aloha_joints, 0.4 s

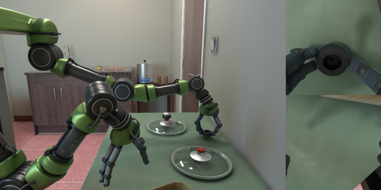R joints -6 22 121 28 -109 154, 539 -122 93, 0 0 -100, -65 -76 0, 126, tips 0 -75 145, 12 74 146, -12 74 146. L joints 11 59 40 23 -65 144, 823 331 33, 0 0 -100, 93 -36 0, 43, tips 0 30 145, 12 -30 147, -12 -30 147. Torso joints 458. Base. Camera 685 -646 447, -17 96 -23, 98 18 -1
[0.198, 1.037, 0.693, 0.394, -1.140, 2.513, 0.34, 0.000, 0.030, 0.145, 0.012, -0.030, 0.147, -0.012, -0.030, 0.147, -0.107, 0.382, 2.118, 0.490, -1.905, 2.686, 1.00, 0.000, -0.075, 0.145, 0.012, 0.074, 0.146, -0.012, 0.074, 0.146, 0.458, 0.000, 0.000, 0.000]

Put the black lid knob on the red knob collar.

[0.091, 0.951, 0.987, 0.320, -1.310, 2.662, 0.22, 0.000, 0.017, 0.142, 0.012, -0.020, 0.145, -0.012, -0.018, 0.144, -0.107, 0.382, 2.118, 0.490, -1.905, 2.686, 1.00, 0.000, -0.075, 0.145, 0.012, 0.074, 0.146, -0.012, 0.074, 0.146, 0.458, 0.000, 0.000, 0.000]
